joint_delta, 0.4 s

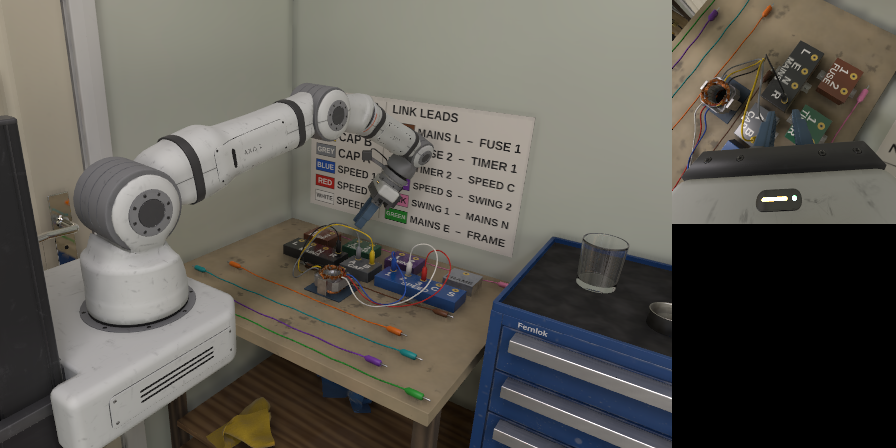R joints 6 72 44 23 90 -139, 719 14 115, -36 44 -83, 79 61 -2, 23. Torso joints 602. Base. Camera -376 -642 602, 78 52 -36, 56 -82 3

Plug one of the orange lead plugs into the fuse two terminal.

R487357610397441601500 B500500500
